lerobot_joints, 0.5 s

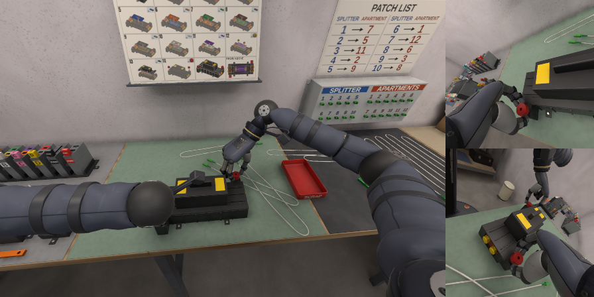R joints 68 52 -63 90 110 -83 -65, 510 -219 72, 0 0 -100, -16 99 0, 25, tips 16 27 124, 24 67 125, 7 67 126, -9 40 58, -22 40 53. L joints 90 21 -96 124 56 -106 121, 436 40 71, 0 0 -100, -94 -35 0, 25, tips 16 -29 124, 24 -68 125, 7 -69 125, -10 -40 62, -21 -40 56. Torso joints 645. Base. Head -20 39. Camera 131 -30 518, 73 -27 -62, -35 -94 0
{"right_j1.pos": 68.3, "right_j2.pos": 52.3, "right_j3.pos": -63.5, "right_j4.pos": 90.1, "right_j5.pos": 110.2, "right_j6.pos": -82.6, "right_j7.pos": -65.0, "right_grip.pos": 26, "right_thumb_x.pos": 15.9, "right_thumb_y.pos": 27.2, "right_thumb_z.pos": 123.7, "right_index_x.pos": 24.3, "right_index_y.pos": 66.5, "right_index_z.pos": 125.3, "right_middle_x.pos": 6.5, "right_middle_y.pos": 67.4, "right_middle_z.pos": 125.6, "right_ring_x.pos": -9.5, "right_ring_y.pos": 40.0, "right_ring_z.pos": 58.1, "right_little_x.pos": -21.8, "right_little_y.pos": 40.3, "right_little_z.pos": 52.7, "left_j1.pos": 89.9, "left_j2.pos": 20.6, "left_j3.pos": -95.6, "left_j4.pos": 124.1, "left_j5.pos": 55.5, "left_j6.pos": -105.7, "left_j7.pos": 121.0, "left_grip.pos": 26, "left_thumb_x.pos": 16.3, "left_thumb_y.pos": -28.7, "left_thumb_z.pos": 123.7, "left_index_x.pos": 23.8, "left_index_y.pos": -67.8, "left_index_z.pos": 124.8, "left_middle_x.pos": 6.7, "left_middle_y.pos": -68.7, "left_middle_z.pos": 125.3, "left_ring_x.pos": -9.6, "left_ring_y.pos": -40.0, "left_ring_z.pos": 61.6, "left_little_x.pos": -21.4, "left_little_y.pos": -39.6, "left_little_z.pos": 55.6, "t1.pos": 644.7, "forward.pos": 0.0, "left.pos": 0.0, "turn_left.pos": 0.0, "pan.pos": -20.4, "tilt.pos": 38.7}

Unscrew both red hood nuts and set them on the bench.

{"right_j1.pos": 66.3, "right_j2.pos": 58.9, "right_j3.pos": -63.8, "right_j4.pos": 100.5, "right_j5.pos": 102.6, "right_j6.pos": -68.5, "right_j7.pos": -41.4, "right_grip.pos": 33, "right_thumb_x.pos": 14.9, "right_thumb_y.pos": 23.9, "right_thumb_z.pos": 124.8, "right_index_x.pos": 24.3, "right_index_y.pos": 69.6, "right_index_z.pos": 125.3, "right_middle_x.pos": 6.5, "right_middle_y.pos": 70.5, "right_middle_z.pos": 125.7, "right_ring_x.pos": -9.4, "right_ring_y.pos": 39.5, "right_ring_z.pos": 61.7, "right_little_x.pos": -20.9, "right_little_y.pos": 39.3, "right_little_z.pos": 56.8, "left_j1.pos": 93.3, "left_j2.pos": 28.7, "left_j3.pos": -99.5, "left_j4.pos": 129.3, "left_j5.pos": 50.7, "left_j6.pos": -88.4, "left_j7.pos": 101.2, "left_grip.pos": 32, "left_thumb_x.pos": 15.1, "left_thumb_y.pos": -24.6, "left_thumb_z.pos": 124.2, "left_index_x.pos": 23.8, "left_index_y.pos": -69.0, "left_index_z.pos": 124.8, "left_middle_x.pos": 6.7, "left_middle_y.pos": -70.3, "left_middle_z.pos": 125.4, "left_ring_x.pos": -9.6, "left_ring_y.pos": -40.0, "left_ring_z.pos": 63.6, "left_little_x.pos": -21.4, "left_little_y.pos": -39.6, "left_little_z.pos": 57.6, "t1.pos": 646.8, "forward.pos": 0.1, "left.pos": 0.0, "turn_left.pos": 0.0, "pan.pos": -20.4, "tilt.pos": 38.7}
